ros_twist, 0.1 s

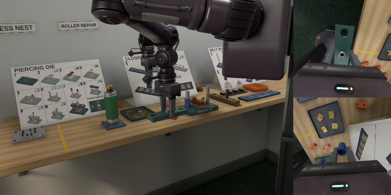R 565 -122 152, 0 0 -100, 80 -60 0, 27. L 326 118 93, 0 0 -100, 88 -47 0, 48. Base. Camera -89 856 399, 55 -79 -28, -83 -56 -5

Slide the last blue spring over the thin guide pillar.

right_twist: {linear: {x: 0.000, y: 0.000, z: 0.000}, angular: {x: 0.00, y: 0.00, z: 0.00}}
right_gripper: {position: 0.000}
left_twist: {linear: {x: 0.000, y: 0.000, z: 0.000}, angular: {x: 0.00, y: 0.00, z: 0.00}}
left_gripper: {position: 0.038}
cmd_vel: {linear: {x: -0.129, y: -0.220}, angular: {z: 0.01}}
